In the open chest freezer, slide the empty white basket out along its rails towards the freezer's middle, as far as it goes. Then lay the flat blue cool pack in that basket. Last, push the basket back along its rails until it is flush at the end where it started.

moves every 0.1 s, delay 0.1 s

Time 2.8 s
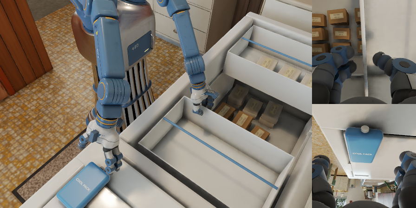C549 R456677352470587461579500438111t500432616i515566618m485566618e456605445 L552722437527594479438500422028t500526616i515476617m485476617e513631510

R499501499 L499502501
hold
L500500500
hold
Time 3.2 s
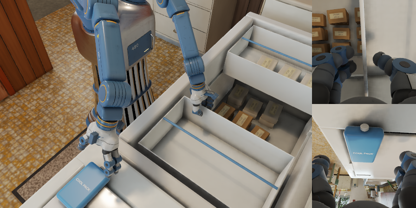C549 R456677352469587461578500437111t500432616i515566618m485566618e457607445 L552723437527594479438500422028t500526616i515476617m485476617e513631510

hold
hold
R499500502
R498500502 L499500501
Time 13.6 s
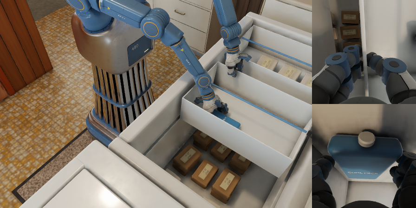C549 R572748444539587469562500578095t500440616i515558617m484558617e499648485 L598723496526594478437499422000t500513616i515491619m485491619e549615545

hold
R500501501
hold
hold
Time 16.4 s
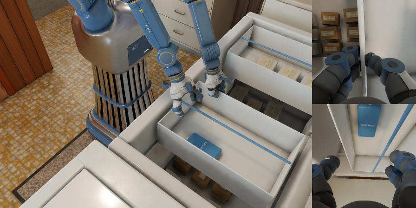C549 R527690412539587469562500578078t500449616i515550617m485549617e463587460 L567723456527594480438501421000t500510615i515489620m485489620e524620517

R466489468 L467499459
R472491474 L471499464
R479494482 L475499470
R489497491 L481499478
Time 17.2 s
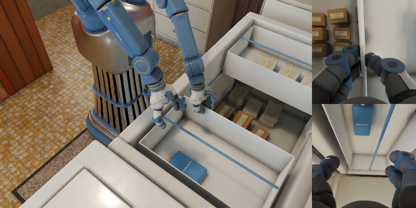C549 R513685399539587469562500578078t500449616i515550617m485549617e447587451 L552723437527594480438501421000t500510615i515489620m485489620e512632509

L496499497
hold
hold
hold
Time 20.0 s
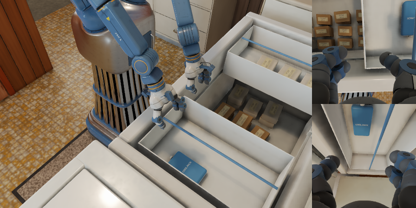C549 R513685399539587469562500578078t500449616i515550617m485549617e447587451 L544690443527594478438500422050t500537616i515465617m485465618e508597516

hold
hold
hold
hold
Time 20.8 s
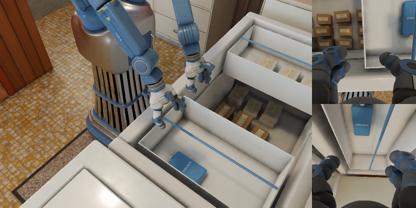C549 R513685399539587469562500578078t500449616i515550617m485549617e447587451 L544690443527594479438500422050t500537616i515465617m485465618e508598516

hold
hold
hold
hold
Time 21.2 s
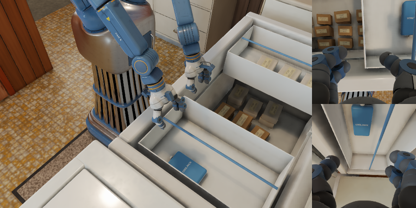C549 R513685399539587469562500578078t500449616i515550617m485549617e447587451 L544690443527594479438500422050t500537616i515465617m485465618e508598516

hold
hold
hold
hold
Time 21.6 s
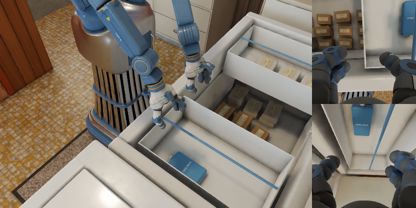C549 R513685399539587469562500578078t500449616i515550617m485549617e447587451 L544690443527594479438500422050t500537616i515465617m485465618e508598516

done
